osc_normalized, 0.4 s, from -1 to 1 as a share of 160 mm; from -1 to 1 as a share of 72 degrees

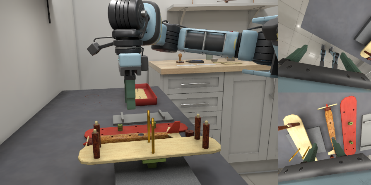R 543 -257 142, 1 0 -100, -25 -97 0, 50. L 445 169 202, 0 0 -100, 0 -100 0, 110. Base. Camera 713 254 288, -35 -91 -22, -93 36 -3

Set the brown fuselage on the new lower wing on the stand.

[0.011, -0.224, -0.281, 0.005, 0.008, -0.001, 0.10, 0.000, 0.000, 0.000, 0.000, 0.000, 0.000, -1.00, 0.000, 0.000, 0.000]
